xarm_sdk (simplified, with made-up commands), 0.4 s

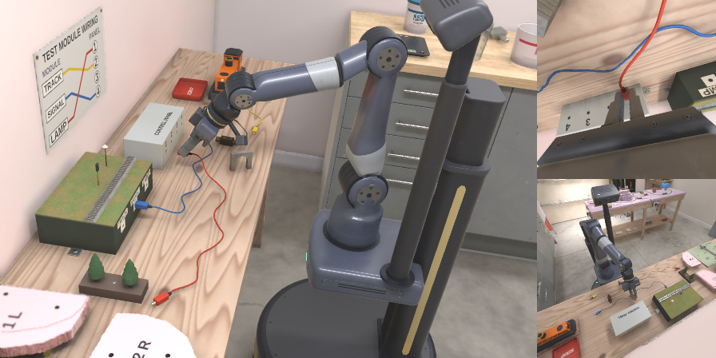R 522 93 53, 58 -1 -81, 2 100 0, 12. Base. Camera 225 1281 771, 6 -84 -54, -99 -13 10
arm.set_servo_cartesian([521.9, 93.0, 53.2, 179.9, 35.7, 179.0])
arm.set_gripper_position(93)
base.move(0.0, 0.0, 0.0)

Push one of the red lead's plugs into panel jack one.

arm.set_servo_cartesian([523.1, 93.1, 51.0, 179.9, 35.7, 179.6])
arm.set_gripper_position(0)
